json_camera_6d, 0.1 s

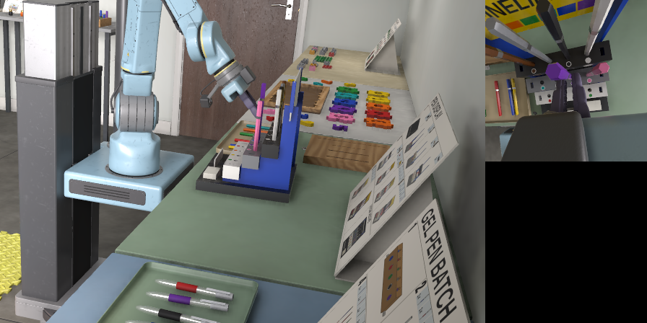R 31 -117 1368, 60 79 14, -16 30 -94, 8. Base. Camera 494, 9 -94 -31
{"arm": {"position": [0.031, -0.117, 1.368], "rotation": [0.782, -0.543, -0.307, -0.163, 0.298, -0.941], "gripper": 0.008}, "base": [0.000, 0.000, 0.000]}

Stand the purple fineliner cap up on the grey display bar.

{"arm": {"position": [0.032, -0.115, 1.369], "rotation": [0.782, -0.542, -0.308, -0.163, 0.299, -0.940], "gripper": 0.000}, "base": [0.000, 0.000, 0.000]}
